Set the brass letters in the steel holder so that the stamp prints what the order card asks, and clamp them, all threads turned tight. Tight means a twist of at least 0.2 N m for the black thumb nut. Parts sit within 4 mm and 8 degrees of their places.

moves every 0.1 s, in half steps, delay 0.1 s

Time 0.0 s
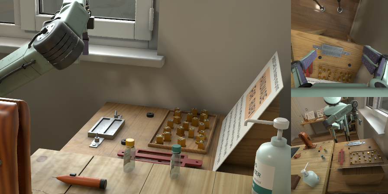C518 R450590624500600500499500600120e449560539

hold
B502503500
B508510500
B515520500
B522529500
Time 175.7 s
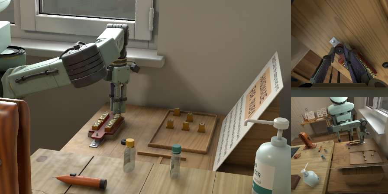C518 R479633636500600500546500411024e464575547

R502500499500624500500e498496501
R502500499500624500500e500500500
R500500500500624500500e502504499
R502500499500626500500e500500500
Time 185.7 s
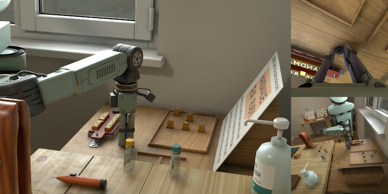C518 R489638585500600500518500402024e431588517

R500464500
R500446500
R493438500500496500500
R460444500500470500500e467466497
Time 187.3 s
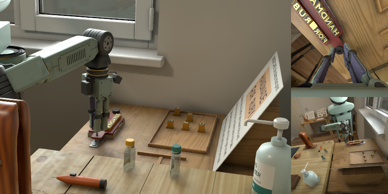C518 R468629585500600500568500427024e415583513

R500512500
R500510500
R500510500
R502510499
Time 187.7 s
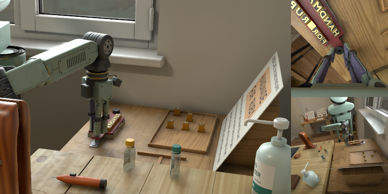C518 R468631585500600500568500427024e415584513

R500506500
R500506500
hold
hold
R501504502500544500500
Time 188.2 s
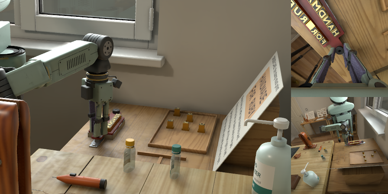C518 R468632585500600500568500427024e415584513

R501504502500588500500
R501504502500614500500
R500504500500614500500e477450512
R502504499500614500500e487476506
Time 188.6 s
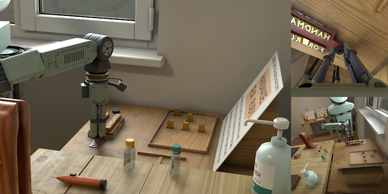C518 R468632585500600500515500401024e412577514

R502504499500614500500e498498501
R502504499500616500500e502504499
R502504499500614500500e504506500
R502504499500616500500e503506498
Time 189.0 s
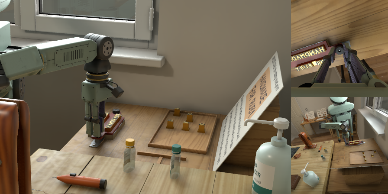C518 R468632585500600500440500420024e411574515

R502504499500614500500e498496501
R502504499500616500500e497494502
R499504498500606500510e494494502
R499504498500572500506
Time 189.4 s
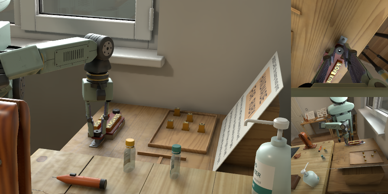C518 R468632585500600500401500487024e411573515

hold
hold
R500500500500492500500
R500500500500450500500
